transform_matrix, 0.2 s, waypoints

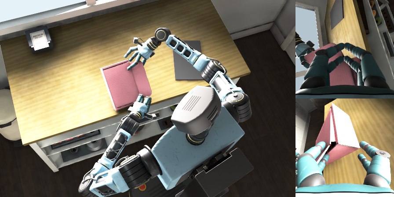R 597 -69 141, 7 78 -62, 88 -34 -33, 78, tips 19 -52 130, 19 43 131, -19 43 132, -19 -50 131. L 401 -41 93, 49 -73 -48, -40 30 -87, 0, tips 19 6 131, 19 -7 131, -19 -9 128, -19 5 130. Base. Camera -147 391 1600, 33 -27 -91, -54 -84 5
right matrix: 0.466 0.882 0.074 0.597 0.521 -0.340 0.783 -0.069 0.716 -0.326 -0.618 0.141; gripper: 0.078; thumb: 0.019 -0.052 0.130; index: 0.019 0.043 0.131; middle: -0.019 0.043 0.132; ring: -0.019 -0.050 0.131
left matrix: -0.775 -0.400 0.489 0.401 -0.615 0.296 -0.731 -0.041 0.148 -0.867 -0.475 0.093; gripper: 0.000; thumb: 0.019 0.006 0.131; index: 0.019 -0.007 0.131; middle: -0.019 -0.009 0.128; ring: -0.019 0.005 0.130
base: 0.000 0.000 0.000

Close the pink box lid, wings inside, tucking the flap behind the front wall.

right matrix: 0.436 0.896 0.084 0.590 0.551 -0.339 0.763 -0.050 0.712 -0.286 -0.641 0.097; gripper: 0.061; thumb: 0.018 -0.041 0.131; index: 0.019 0.037 0.131; middle: -0.019 0.039 0.132; ring: -0.019 -0.035 0.131
left matrix: -0.777 -0.405 0.481 0.404 -0.610 0.299 -0.733 -0.044 0.153 -0.864 -0.480 0.089; thumb: 0.019 0.002 0.130; index: 0.019 -0.002 0.129; middle: -0.019 -0.009 0.130; ring: -0.019 0.004 0.129
